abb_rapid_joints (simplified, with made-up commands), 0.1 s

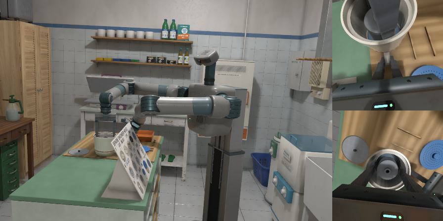R joints 95 51 -100 103 -89 83 158, 603 -320 117, 0 0 -100, -96 29 0, 93. L joints 92 -16 -114 92 -121 62 -90, 524 -272 27, 40 -24 -88, -53 -85 0, 20. Torso joints 735. Base. Camera 1065 1411 640, -45 -87 -18, -89 45 5
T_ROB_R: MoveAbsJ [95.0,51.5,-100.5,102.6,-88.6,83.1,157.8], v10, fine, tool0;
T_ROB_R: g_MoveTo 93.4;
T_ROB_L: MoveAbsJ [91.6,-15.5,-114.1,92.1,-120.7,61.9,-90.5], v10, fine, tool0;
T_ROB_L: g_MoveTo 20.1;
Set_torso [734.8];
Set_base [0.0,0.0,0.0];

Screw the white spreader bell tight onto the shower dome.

T_ROB_R: MoveAbsJ [95.0,51.6,-100.4,102.7,-88.8,82.9,157.3], v10, fine, tool0;
T_ROB_L: MoveAbsJ [91.5,-15.4,-114.1,92.1,-120.8,61.7,-90.6], v10, fine, tool0;
T_ROB_L: g_MoveTo 0.0;
Set_base [0.0,-0.2,0.0];
